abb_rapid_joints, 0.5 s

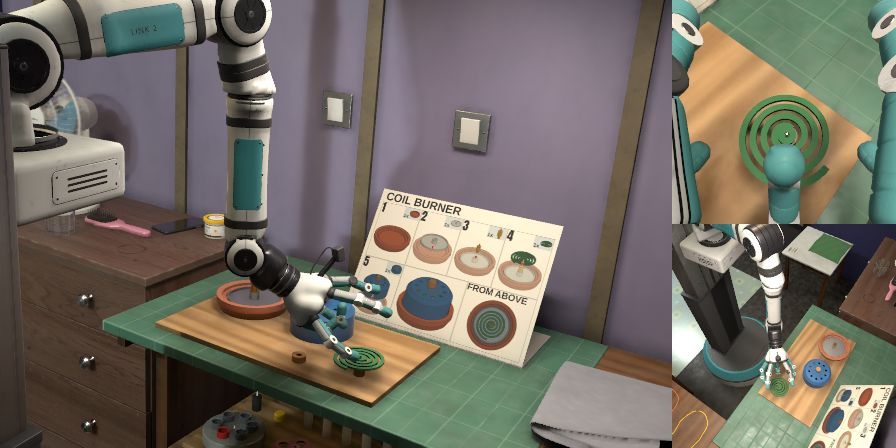R joints 22 72 108 -146 54 -36, 536 -317 103, 46 -67 -58, -75 6 -66, 105, tips 0 -90 147, 86 -28 147, 41 56 146, 13 -17 93, -66 -21 147. Torso joints 893. Camera -657 -825 693, 87 41 -29, 44 -89 7
MoveAbsJ [22.3,71.7,107.9,-146.3,54.2,-36.1], vmax, fine, tool0;
g_MoveTo 104.6;
Set_thumb [0.0,-90.2,146.5];
Set_index [85.5,-27.8,146.7];
Set_middle [40.7,55.9,146.4];
Set_ring [12.7,-17.4,93.1];
Set_little [-66.1,-21.5,146.5];
Set_torso [892.5];

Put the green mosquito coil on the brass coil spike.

MoveAbsJ [22.9,73.9,105.4,-146.8,53.9,-36.4], vmax, fine, tool0;
g_MoveTo 104.5;
Set_thumb [0.0,-89.8,146.7];
Set_index [85.5,-27.9,146.7];
Set_middle [40.9,55.7,146.5];
Set_ring [12.7,-17.4,92.9];
Set_little [-65.6,-21.6,146.7];
